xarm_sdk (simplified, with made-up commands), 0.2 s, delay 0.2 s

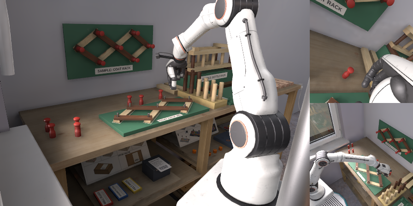R 635 -423 93, 0 -5 -100, 70 -71 4, 22, tips 24 36 155, 24 97 157, 9 62 104, -14 58 89, -30 56 80. Base. Camera -71 601 444, 59 -74 -34, -77 -63 3
arm.set_servo_cartesian([635.2, -423.4, 92.7, 177.8, 1.9, 44.6])
arm.set_gripper_position(135)
arm.move_thumb(23.8, 36.5, 154.7)
arm.move_index(23.7, 96.8, 156.7)
arm.move_middle(9.2, 62.1, 104.1)
arm.move_ring(-14.0, 57.6, 89.0)
arm.move_little(-30.5, 56.0, 79.8)
base.move(0.0, 0.0, 0.0)

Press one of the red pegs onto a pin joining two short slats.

arm.set_servo_cartesian([678.1, -434.9, 87.6, 177.3, 3.0, 45.3])
arm.move_thumb(23.7, 36.6, 154.7)
arm.move_index(23.6, 96.8, 156.7)
arm.move_middle(9.3, 62.1, 105.5)
arm.move_ring(-14.0, 57.6, 93.0)
arm.move_little(-30.2, 56.0, 83.6)
base.move(0.0, -0.1, 0.0)
